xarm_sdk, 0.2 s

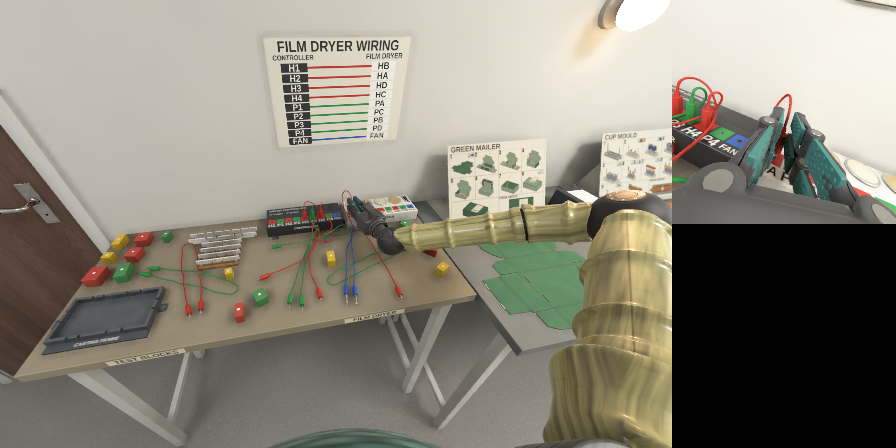R 861 -313 91, 99 17 -3, 17 -99 0, 13. Base. Head -17 38. Camera 133 -26 610, 75 -23 -61, -29 -96 0
arm.set_servo_cartesian([861.0, -313.5, 91.3, 174.1, -88.4, 15.4])
arm.set_gripper_position(96)
base.move(0.0, 0.0, 0.0)
head.move(-16.9, 37.9)

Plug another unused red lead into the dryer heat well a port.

arm.set_servo_cartesian([861.4, -313.1, 84.8, 174.6, -88.5, 14.9])
arm.set_gripper_position(0)
